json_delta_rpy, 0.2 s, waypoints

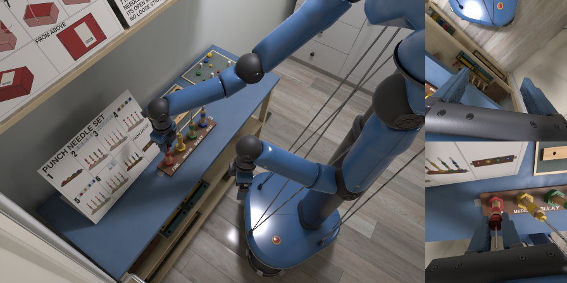R 625 -8 135, 0 0 -100, -49 -87 0, 23. L 353 162 183, 0 0 -100, 0 100 0, 94. Base. Camera 472 628 1143, -2 -55 -84, -100 -1 3

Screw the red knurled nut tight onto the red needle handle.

{"right": {"position": {"x": 0.4, "y": -0.9, "z": -0.3}, "rotation": {"roll": 0.0, "pitch": 0.0, "yaw": -27.0}, "grip": 0.13}, "left": {"position": {"x": 0.1, "y": -0.5, "z": 0.0}}, "base": {"forward": -0.1, "left": -0.2, "turn_left": 0.0}}
